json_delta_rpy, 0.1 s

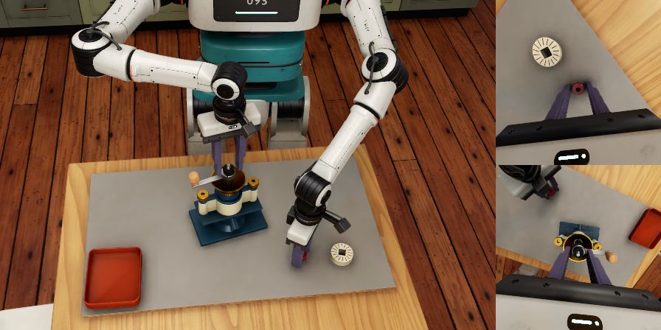R 445 -71 227, 0 0 -100, 31 -95 0, 40. L 560 107 24, 0 0 -100, 87 -49 0, 40. Base. Camera 1342 -95 1254, -66 5 -75, 4 100 3

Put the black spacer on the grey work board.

{"right": {"grip": 0.00}, "left": {"position": {"x": 0.1, "y": 0.0, "z": 6.2}}}
